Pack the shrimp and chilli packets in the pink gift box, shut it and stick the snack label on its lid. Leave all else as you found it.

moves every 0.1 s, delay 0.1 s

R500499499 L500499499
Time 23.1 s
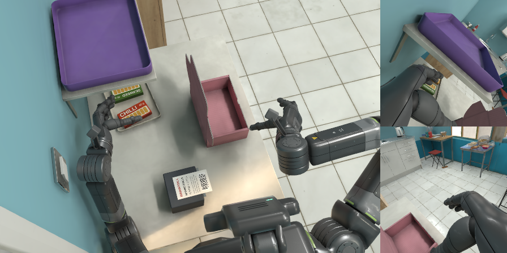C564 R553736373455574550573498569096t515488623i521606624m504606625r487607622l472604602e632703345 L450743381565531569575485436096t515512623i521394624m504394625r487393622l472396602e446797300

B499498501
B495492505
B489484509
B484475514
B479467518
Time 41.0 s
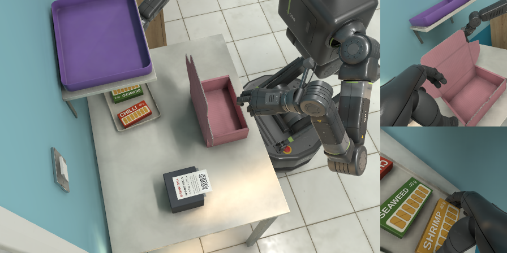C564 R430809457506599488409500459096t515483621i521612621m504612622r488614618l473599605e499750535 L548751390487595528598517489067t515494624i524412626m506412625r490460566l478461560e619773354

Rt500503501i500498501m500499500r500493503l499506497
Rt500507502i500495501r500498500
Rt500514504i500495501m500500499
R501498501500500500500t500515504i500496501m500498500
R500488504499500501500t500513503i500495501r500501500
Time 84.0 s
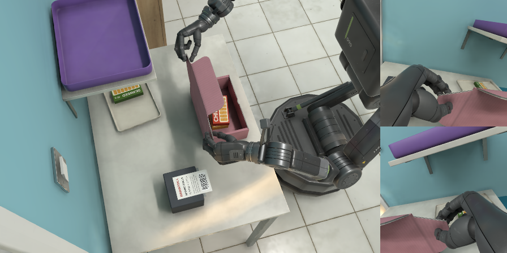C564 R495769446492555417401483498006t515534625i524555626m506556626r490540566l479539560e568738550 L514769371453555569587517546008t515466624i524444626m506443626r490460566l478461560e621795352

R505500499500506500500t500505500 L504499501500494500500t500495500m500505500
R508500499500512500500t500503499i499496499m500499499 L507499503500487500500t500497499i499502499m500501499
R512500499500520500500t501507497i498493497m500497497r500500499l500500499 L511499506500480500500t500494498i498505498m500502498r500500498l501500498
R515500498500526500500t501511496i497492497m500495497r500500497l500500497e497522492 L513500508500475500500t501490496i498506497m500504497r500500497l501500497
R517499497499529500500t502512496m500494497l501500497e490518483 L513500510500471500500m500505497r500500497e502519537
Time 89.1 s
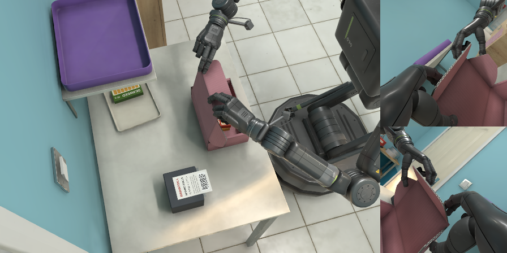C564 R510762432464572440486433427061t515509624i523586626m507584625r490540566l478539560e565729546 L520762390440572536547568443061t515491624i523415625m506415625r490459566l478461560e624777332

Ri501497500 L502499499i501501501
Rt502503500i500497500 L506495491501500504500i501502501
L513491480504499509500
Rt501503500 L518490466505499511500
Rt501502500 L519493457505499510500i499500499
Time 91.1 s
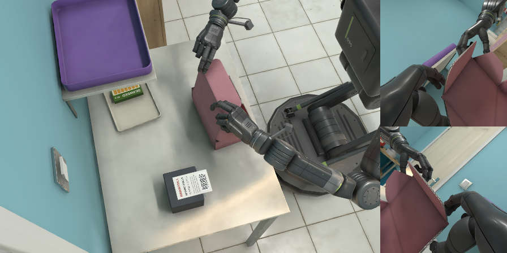C564 R510762432464572440486433427059t515510624i523583626m507584625r490540566l478539560e565728545 L521762384434565538540573445061t513492624i524416625m506415625r490459566l478461560e629780331

Ri500498500
hold
R501499500499498501500t501500501 L504499497500499501500
R501499500499495502500i501499500 L512498490501496503500
R501499501499492502500 L520497482503494505500t502499501
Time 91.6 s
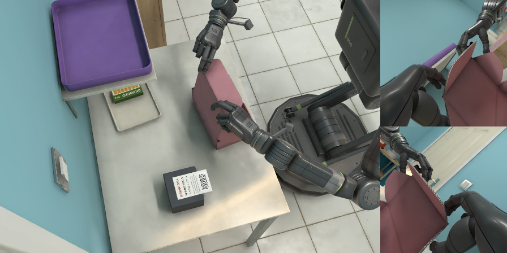C564 R510762432465571439488432428059t515509625i523583626m507584625r490540566l478539560e565728545 L522762383433564538540574445060t515490624i524416625m506415625r490459566l478461560e629780331

R502499501500492502500t501501500 L523497477506492504500
R503500501500494502500i500498500m500499500 L522498479508492503500e533503490
Rt500505500i499497500m500497500r500501498l500500499 L518499488508494502500t499501500
Rm500496500r500500497l501500497 L513501497507495501500
R501499500500499500500t500506500i500495500r500500497 L510500505506496500500
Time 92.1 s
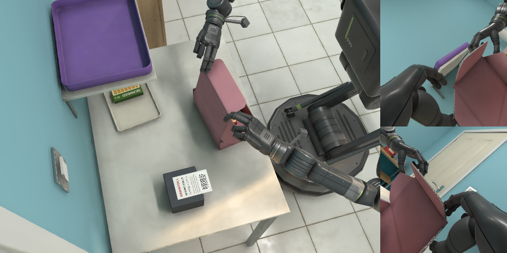C564 R510763432469570436497432427057t515511625i523583626m507582625r490540565l478539559e564726544 L532761375425556536541581459060t516490625i524416625m506415625r490459566l478461560e644782327

Rt501504499m500497499r500500497l501500497 L508500509506496498500
Rm500498500r500500497 L505500511508495497500t500501499
Rt501501500r500501498l500501498 L502500512508495497500
Rt501500500l500501499 L498500515506496499500
Rr500501500 L496499514503497501500t502499500
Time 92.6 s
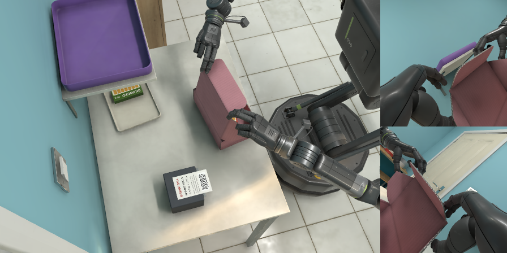C564 R510762432469570436497432427052t514513624i524582626m507579625r490540561l479540555e564726544 L534762379424554537547584472062t513492624i524416625m506415625r490459566l478461560e648784327

Rt501500500m500501500r500500501l500500501
Rr500500502l500499502 Lt503498500
Rt501499500i500498500l500499502 L501499501
Rr500500502 L501499501501500500500
Rl500500501 Lt503498501
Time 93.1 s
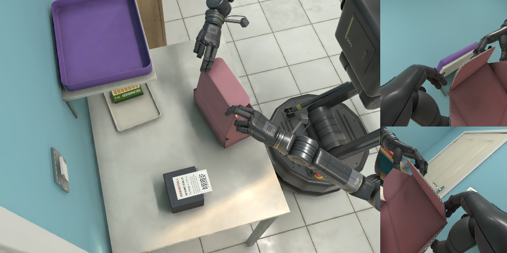C564 R510762432469570436497432427053t514512624i524581626m507580625r490541563l478539557e564726544 L533762382423553536546585474061t514491624i524416625m506415625r490459566l478461560e646789331

hold
Rr500500501l501500501
hold
L501498500500499500500t501497500i500502500m500502500
L505491497501495497500t500492500i500508500m500508500
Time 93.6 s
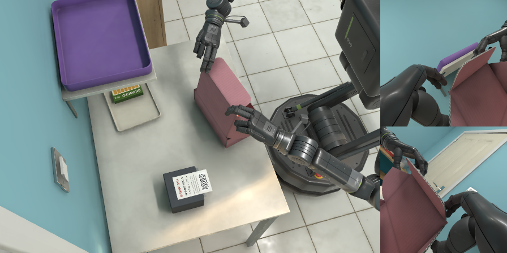C564 R510762432469570436497432427053t514512624i524581626m507580625r490540564l479539558e564726544 L533762382423553536546585474059t515490625i524416625m506415625r490459566l478461560e646789332

L510482493503490494500t500489500i500512500m500512500
Rl500500501 L513482493505483490500t500490500i500511500m500511500
R501499501 L514488495507476487500t500497500i500501500m500501500
L514496499509470483500t500492498i500503499m500503499r500500497l501500498
L515500501511466481500t499500500i500501500m500501500r500501500l501500500
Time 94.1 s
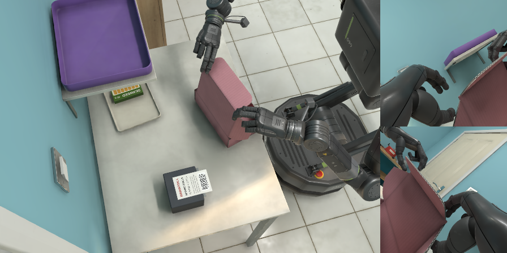C564 R510763432469570436497432427053t514512624i524581626m507580625r490540565l479539559e564726544 L538757379425562521563578495038t515479625i524427625m506426625r490459566l478461559e642799343

L515502503514465482500t499500500i500501500m500501500
L515504503516464484500t500497500i500502500m500502500r499500500l500501500e458501546
L513506503520466492500t501500500i500499500m500499500r500500501l500500501e472496524
L511508502524469501500t501496499i500502500m500502500r500499500l500500499e488498511
L508511501526473510500t500502500i500500501r500500501l500500501e505506508
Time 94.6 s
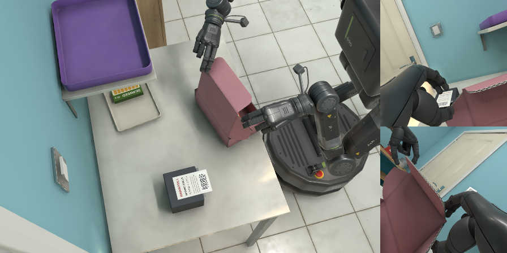C564 R510763432469570436497432427053t514512624i524581626m507580625r490540565l479539559e564726544 L545759379435576501564554554032t515476624i524429625m506428625r490460566l479461559e624804366

L506511501527476516500m500501500e514510507
L504509500523480518500e516508501
L502508500520483516500e513507502
L501506500515488512500e507504502
L501504501511492509500e503501498
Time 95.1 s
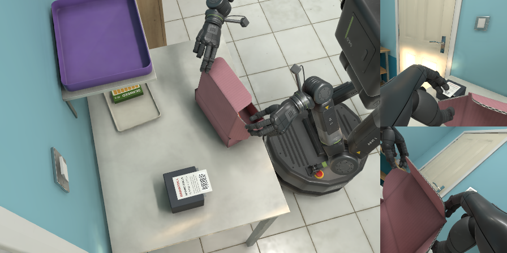C564 R510763432469570436497432427053t514512624i524581626m507580625r490540565l479539559e564726544 L546764379417556501526536590033t515477624i524429626m506429625r490460566l479461560e629807368

L502502500505495505500e501499496
L501500499502498502500
L501499499
hold
hold
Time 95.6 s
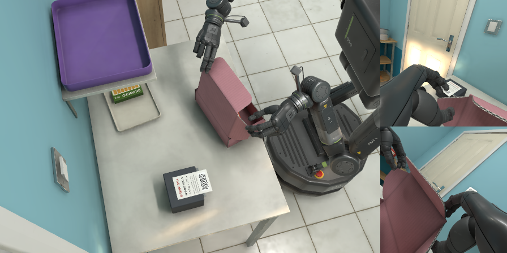C564 R510763432469570436497432427053t514512624i524581626m507580625r490540565l479539559e564726544 L546765380414551500518531593033t515477624i524429626m506429625r490460566l479461560e630807367

hold
hold
L502499499
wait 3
L499502497500502500500t500496500i500507499m500504500
L497504495500504499500
L496508495500505499500i500506499m500504500
L497510497500505499500t500497500i500504500m500504500
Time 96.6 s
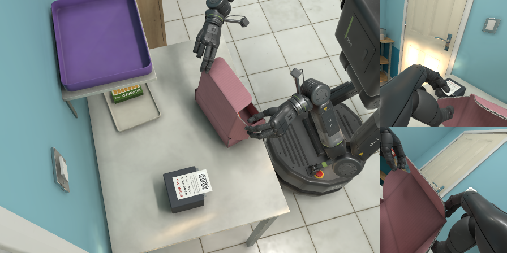C564 R510763432469570436497432427053t514512624i524581626m507580625r490540565l479539559e564726544 L545766378415552503522530593025t515474624i524435625m506433625r490460566l479461560e632807366

L498511498t500497500i500504500m500504500
L498509499499502500500i500504500m500504500
L499506500t500497500i500504500m500504500
Lt500497500i500504500m500504500
Lt500497500i500504500m500504500
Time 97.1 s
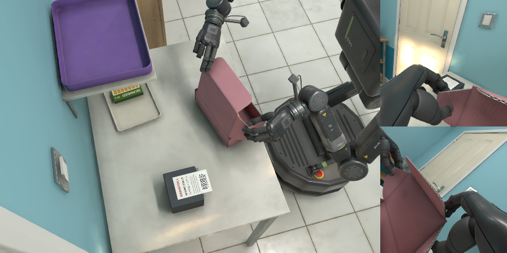C564 R510763432469570436497432427053t514512624i524581626m507580625r490540565l479539559e564726544 L543771378415552506526531591015t515470624i524441625m506439625r490460566l479461560e637808363

Lt500496500i500504500m500504500
Li500504500m500504500
Lt499496500i500505500m500504500
R501499499500502500500 L498499500501498500500t499496500i500501500m500504500
R500499499500504500500 L495499500502495500500t500496500i500499500m500505500
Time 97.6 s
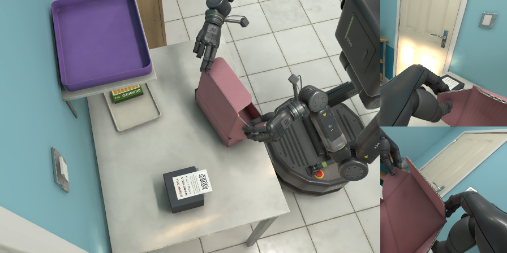C564 R510763432469570436497432427053t514512624i524581626m507580625r490540565l479539559e564726544 L543771378415552506526531591004t515465624i524446626m506444625r490460566l479461560e637808363

R499499500500506500500 L491500501502492501500t500496500m500505500e485499513
R499499500500507501500 L488501502503490502500t501499499i500502499m500501499e483498514
R499499500500509501500 L485501502503489502500t501495498i499505498m500503497r500499498l500500498e479495512
R499499501500509500500 L483501503504488501500t501491497i498507498m500506496r500500497l501500497e475492509
R499500500500509500500 L483501503504488501500r500500497e475492512
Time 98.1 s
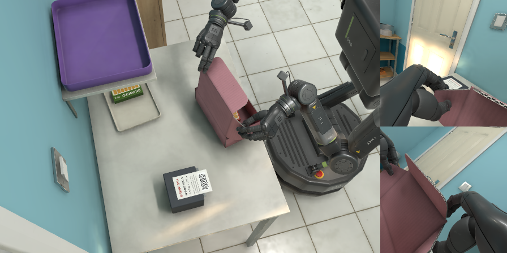C564 R509762432462570440489432428054t514511624i524581626m507580625r490540565l479539559e565730546 L538771378414551496511527596001t515462623i524447625m506445625r490460565l478461559e630807369

R498500500500509500500 L483501504504488501500t502491497r500500497l501499497
R499500500500508500500 L484501504503490501500i499505498m499506497r500500497
R499498501500507500500 L486501504502491501500r500500497l501500498
R500498500 L491501503r500500497l500500498
R501499499500502501500 L496501501501498500500
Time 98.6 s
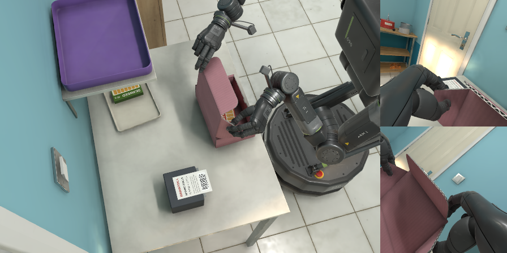C564 R508763433454570446478432430054t514511624i524580626m507580625r490540565l479539559e566739547 L530771380415550483493522597000t514461623i523447625m506446625r490460561l479460555e619804376

Lt502493498r500499497l500500498
L501500499
Lr500499498l500499498
R501498498500499500500t501500500m500501500 L501501500500498501500
R501496498500498500500t501499500i500502500m500503500r500500501 L501501502501495501500
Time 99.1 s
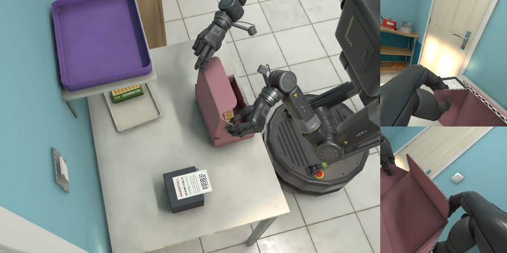C564 R508763433453570446478432430054t514511624i524580626m507580625r490540565l479539559e566741548 L530771380415550483493522597000t514461623i523447625m506446625r490459557l479460552e618804378

R504495498499496500500t501498500i500505500m500505500l500500501 L502501505502492502500r499499499l500499499
R507495500499494501500t501498500i500506500m500505500r500500501 L503501507503489503500
R510496500500494501500 L503502509503487504500e489495516
R512496500500494501500t502500500 L504503511503485504500r500499499e485491512
R513498499500494501500 L504504512504484505500e482488510
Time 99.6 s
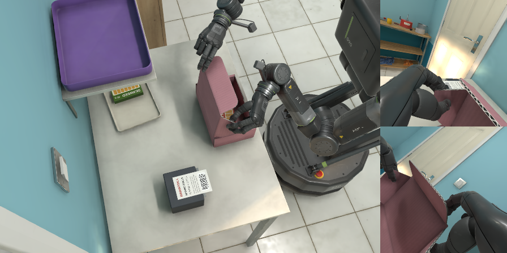C564 R510761433457569442485431429064t513506624i524586626m507585625r490540566l479539560e566737548 L530772383417547470476518595000t514461623i523447625m506446625r490458556l478459551e615803384

R513499498500495501500 L504504513504483505500e485490518
R513500498500496500500t503503501 L504504512504484504500e491494530
R513501498500496500500t503504501 L504505511504485504500e498498538
R512502499500497500500t504506501 L504505509503487503500e501499536
R510502498500497500500 L504505507503490503500e502498529
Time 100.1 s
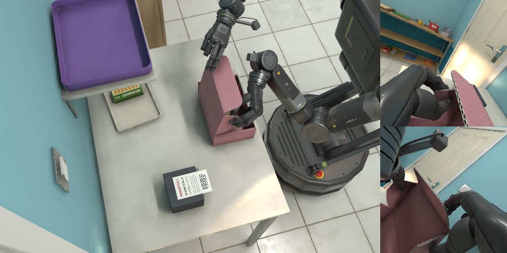C564 R516762433461569439491431428066t513505624i524586626m507586625r490540566l479539560e567734550 L532773388424542451450509586000t515460623i524447625m506446625r490457556l478458551e609799395

R507502498t504506500 L503504503502493502500e501499519
R504500498t504506500 Le501499510
hold
Rt504505500 L501501500
hold
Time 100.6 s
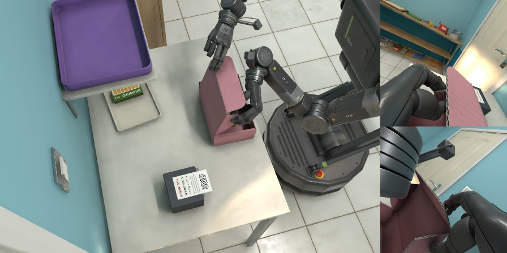C564 R518763433463569438493431428063t515507624i524586626m507586625r490540566l479539560e568734550 L533774389427541446443506582000t516460623i524447625m506446625r490457556l478458551e610798403

hold
R503500499499500501500 L503503500500500502500
R506501500499500502500 L505505500499500504500e505505495
R509504500 L508508500499500507500e508508491
R511505500499500502500 L510509501498500509500t499494498i499506498e510509489
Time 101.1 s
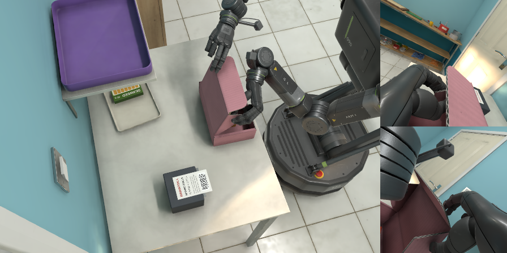C564 R519763433462568437494431428062t515508624i524586626m507586625r490540566l479539560e568736551 L534775389426538445442505582000t516460623i524447625m506446625r490457556l478458551e611799402

R513507500499500503500 L511511501498500510500e512510489
R514508501499500504500 L511512501498500510500e512510489
R513508501499500503500 L510513501498501510500e512509490
R512508501500500503500 L509513501499501508500e511508491
R509507501500501502500 L507511500499500506500e508506494
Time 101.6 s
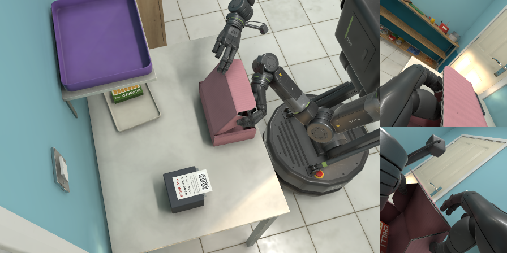C564 R525767434459565437497429429062t515508624i524586626m507586625r490540566l479539560e572745554 L538779390420522444442498582000t516461623i524447625m506446625r490457556l478458551e616804397

R507505500499501502500 L505509500500500504500e506504496
R504503500
L502503500
R501500499500500500500
Rt502503500 L501501499
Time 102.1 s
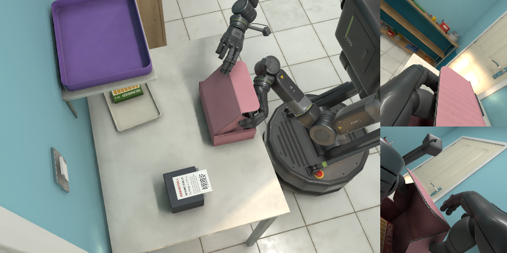C564 R527769435457564437498429430062t516508624i524586626m507586625r490540566l479539560e574750555 L540781391419518444443495582000t516461623i524447625m506446625r490457556l478458551e618805395

hold
L501500498t499497499i499503499m500503499
R501501501 L501500497500501500500t501500500i500499500m500501500
R501502503 L504499497500502500500t500501500m500499500
R501502504 L508498497500505500500t500502500i500498500m500499499e505503487
R500501503501500499500 L512497498500509499500t500502500i500498500m500498499e510506481
